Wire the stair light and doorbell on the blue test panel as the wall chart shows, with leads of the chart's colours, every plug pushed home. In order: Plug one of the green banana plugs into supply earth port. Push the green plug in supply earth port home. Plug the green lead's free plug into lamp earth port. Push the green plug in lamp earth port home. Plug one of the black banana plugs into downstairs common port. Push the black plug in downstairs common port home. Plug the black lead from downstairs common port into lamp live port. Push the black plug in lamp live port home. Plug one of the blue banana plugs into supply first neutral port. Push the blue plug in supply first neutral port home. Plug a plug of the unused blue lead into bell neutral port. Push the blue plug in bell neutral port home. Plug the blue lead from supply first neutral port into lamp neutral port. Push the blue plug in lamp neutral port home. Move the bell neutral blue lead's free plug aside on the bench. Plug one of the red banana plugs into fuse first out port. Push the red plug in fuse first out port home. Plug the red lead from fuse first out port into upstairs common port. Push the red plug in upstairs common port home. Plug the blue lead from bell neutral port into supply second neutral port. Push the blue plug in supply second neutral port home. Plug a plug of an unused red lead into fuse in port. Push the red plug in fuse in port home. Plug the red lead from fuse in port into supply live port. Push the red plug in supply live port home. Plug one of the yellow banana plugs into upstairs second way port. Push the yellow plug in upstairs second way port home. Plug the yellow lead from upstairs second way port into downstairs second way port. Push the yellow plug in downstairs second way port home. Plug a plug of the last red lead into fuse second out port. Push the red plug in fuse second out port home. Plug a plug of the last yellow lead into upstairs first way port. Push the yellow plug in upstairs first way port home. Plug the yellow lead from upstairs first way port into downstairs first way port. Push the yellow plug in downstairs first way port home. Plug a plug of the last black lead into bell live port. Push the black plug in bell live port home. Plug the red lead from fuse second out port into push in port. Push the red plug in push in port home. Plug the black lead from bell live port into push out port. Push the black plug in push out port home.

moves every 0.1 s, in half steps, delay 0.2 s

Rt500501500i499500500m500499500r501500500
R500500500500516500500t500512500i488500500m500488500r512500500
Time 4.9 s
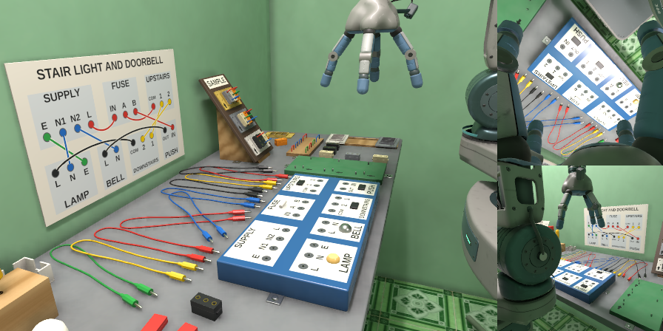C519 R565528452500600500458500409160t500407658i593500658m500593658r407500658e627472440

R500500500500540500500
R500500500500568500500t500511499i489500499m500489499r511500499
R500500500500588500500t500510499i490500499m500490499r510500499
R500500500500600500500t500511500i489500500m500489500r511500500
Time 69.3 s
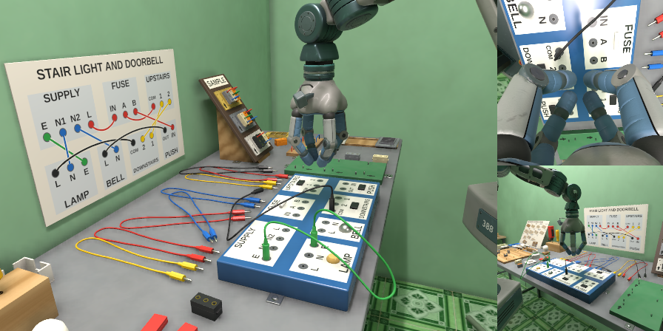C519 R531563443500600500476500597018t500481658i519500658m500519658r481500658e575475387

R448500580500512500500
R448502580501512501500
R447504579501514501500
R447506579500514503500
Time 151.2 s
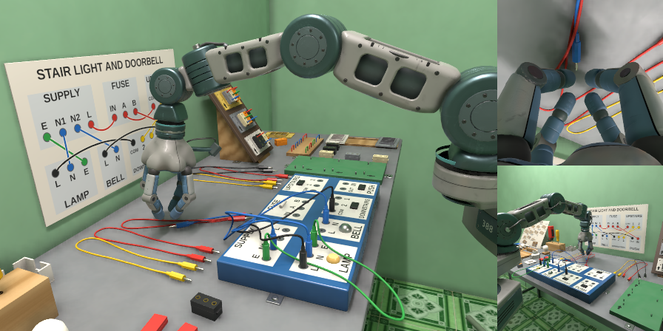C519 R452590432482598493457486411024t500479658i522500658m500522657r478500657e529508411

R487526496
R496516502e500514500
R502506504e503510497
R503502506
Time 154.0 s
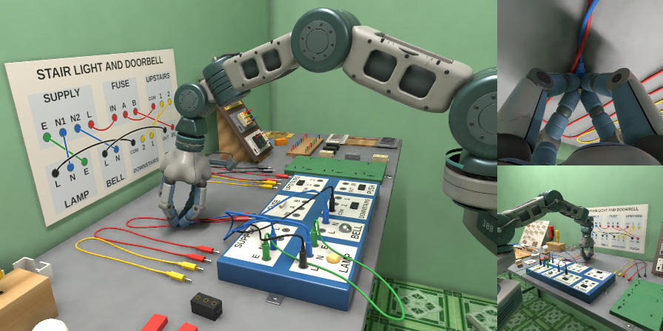C519 R459595436477597494450483415006t500487659i513500659m500512658r488500658e533506410

Rt500503498i491500498m500494499r507500499
Rt500502498i490500498m500493499r508500499
Ri489500497m500492499r509500498
Rm500491498
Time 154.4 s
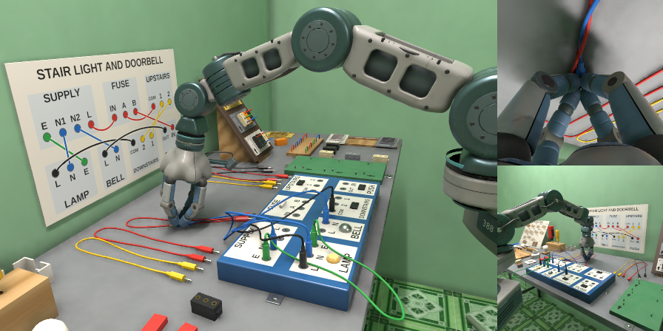C519 R459595436477597494450483415005t500487659i512500661m500511659r489500660e534506410

Rt500506497i489500494m500492495r509500495
Rt500512495i481500490m500484491r517500491
Rt500516492i474500485m500478486r524500486
Rt500517491i473500484m500476486r525500485
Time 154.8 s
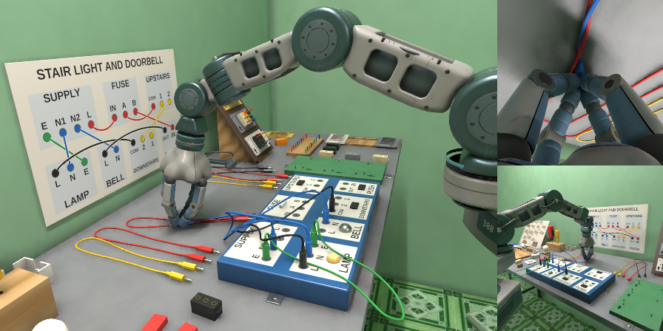C519 R459595436477597494450483415004t500487659i511500661m500510660r491500660e534506410

hold
hold
R500494500t500522487i465500477m500469479r532500478
R500480500500502500500t500524485i463500474m500467476r534500475
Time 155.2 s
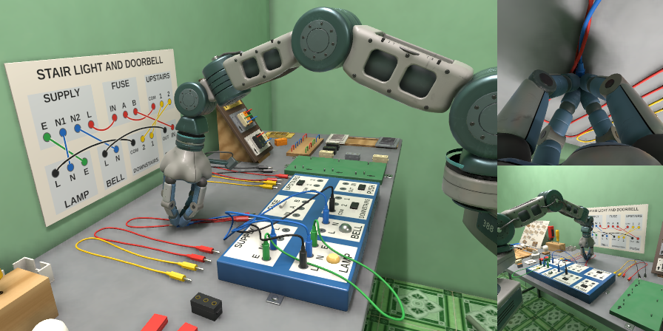C519 R459595436477597494450483415003t500487659i511500661m500510660r491500660e534506410

R500458503499510501500i462500473m500466476r535500475
R502438504494518500500
R506424508485528505500
R507420513476534510500
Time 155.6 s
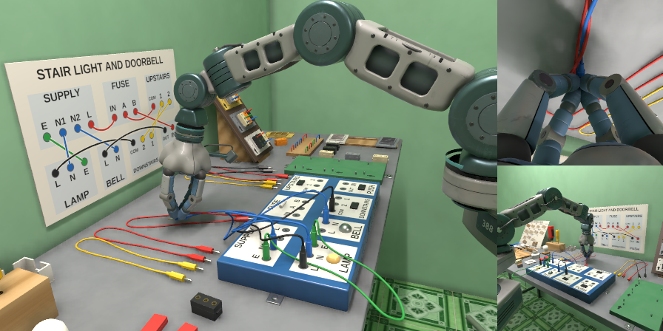C519 R459587437476597494444481419003t500487659i511500661m500509659r492500660e535502410

R509446511480524509500
hold
R499500499
R499500499
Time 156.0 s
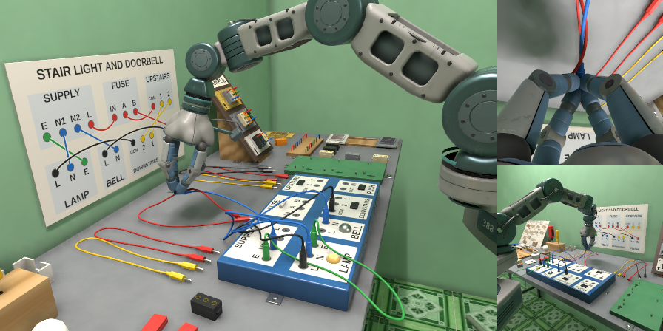C519 R460576438469594488433469432003t500487659i511500661m500509659r492500660e540496414

hold
hold
hold
hold
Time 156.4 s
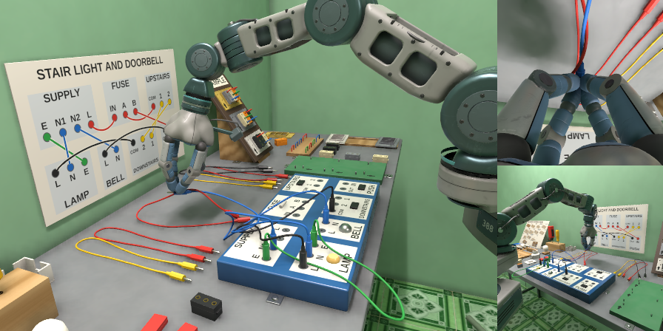C519 R460576438469594487433469432003t500487659i511500661m500509659r492500660e540496414

R500500500
hold
R500496500499502501500
R503466508487514505500
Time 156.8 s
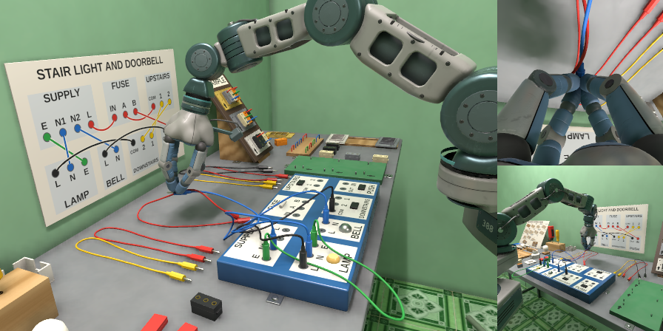C519 R460576438469594487433469432003t500487659i511500661m500509659r492500660e540496414

R506432517473530511500
R511412527465538514500
R512408525461538512500
R509408522459536511500
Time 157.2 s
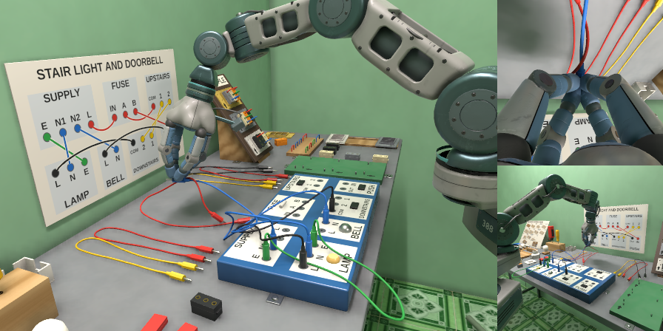C519 R461564441461590480425456450003t500487659i510500661m500509659r492500660e544492421

R509408522458534509500
R510406521456534508500
R513406518453532505500
R520408508452530504500
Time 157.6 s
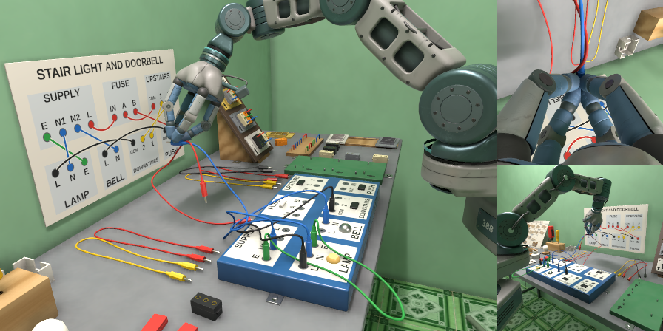C519 R462545445448579467420441486003t500487659i510500661m500509659r492500660e551488434

R531414496453528502500e548470537
R546432469459528497500e561444492
R558454451467528488500
R541478457480518489500
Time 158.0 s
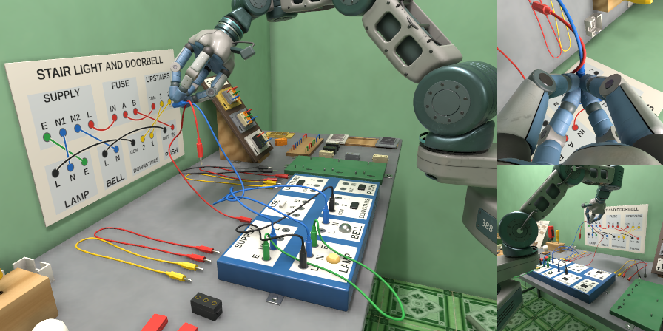C519 R468527444439566457421442522003t500487659i510500661m500509659r492500660e560481440

R517494480
hold
hold
R501498499
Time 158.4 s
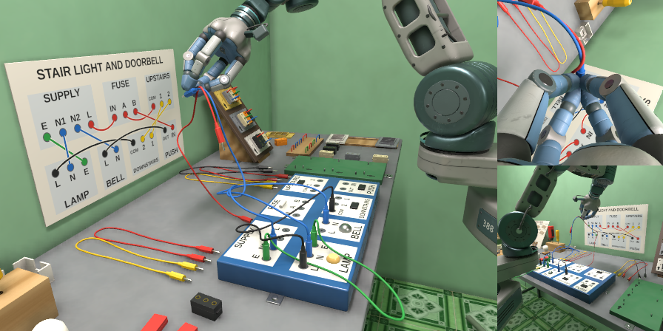C519 R473524439439565456421448534003t500487659i510500661m500509659r492500660e565475434

hold
hold
R500500500
hold
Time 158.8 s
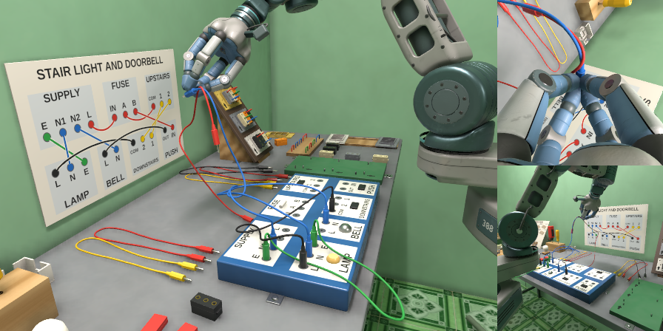C519 R473524439439566456421448533003t500487659i510500661m500509659r492500660e565475434

hold
hold
hold
hold
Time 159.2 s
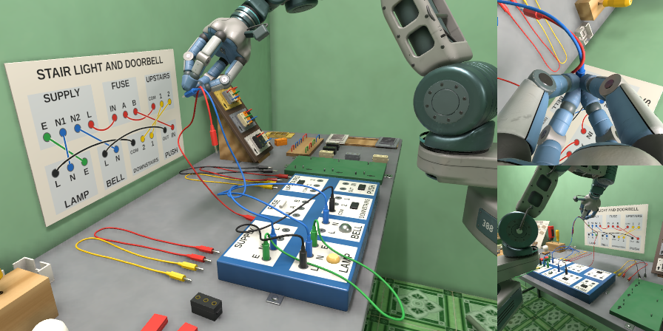C519 R473524439439566456421448533003t500487659i510500661m500509659r492500660e565476434

hold
hold
hold
hold
